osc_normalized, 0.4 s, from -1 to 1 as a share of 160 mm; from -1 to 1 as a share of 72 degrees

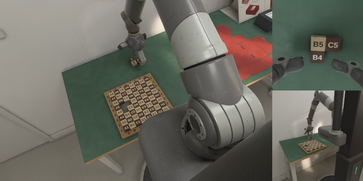R 664 14 37, 2 0 -100, 99 12 2, 48, tips 0 -36 158, 30 124 157, 0 34 160, -30 124 157. Base. Camera -39 189 775, 55 -10 -83, -34 -93 -12

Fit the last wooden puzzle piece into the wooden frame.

[0.010, 0.001, -0.056, 0.000, 0.000, 0.000, 0.46, 0.000, 0.021, 0.000, 0.000, 0.000, 0.000, 0.000, -0.029, -0.002, 0.000, 0.000, 0.000, 0.000, 0.000, 0.000]
